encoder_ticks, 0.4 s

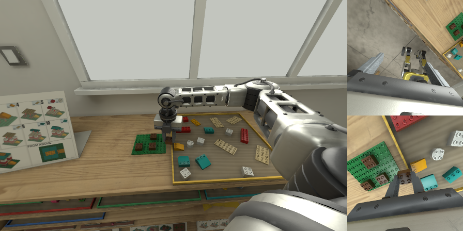R joints 85 52 -92 104 -94 85 -87, 437 -234 67, -1 0 -100, -66 -75 1, 31. L joints -12 141 44 101 144 -97 41, 338 221 397, 0 0 -100, 0 -100 0, 110. Torso joints 389. Base. Head -33 35. Camera 114 -48 459, 69 -45 -57, -54 -84 0
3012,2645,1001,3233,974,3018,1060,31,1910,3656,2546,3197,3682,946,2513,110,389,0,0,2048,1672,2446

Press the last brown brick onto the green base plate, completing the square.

3023,2430,997,2958,992,3009,908,21,1910,3656,2546,3197,3683,946,2513,110,389,0,0,2048,1673,2446
